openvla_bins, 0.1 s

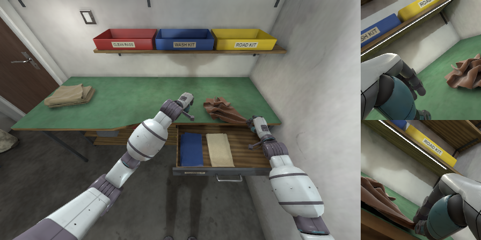R 464 19 810, 5 -9 100, 5 -99 -9, 0, tips 19 49 153, 30 64 155, 7 64 154. L 54 -86 779, 17 26 95, -33 92 -20, 32, tips 21 -32 153, 30 -84 155, 6 -85 154. Base. Head 0 49. Camera 1464, 0 -66 -75

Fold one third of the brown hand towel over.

128 128 128 128 128 128 0 128 128 128 128 128 128 128 128 128 128 128 128 128 128 128 69 128 128 128 128 128 128 128 128 128 128 128 128 128 128
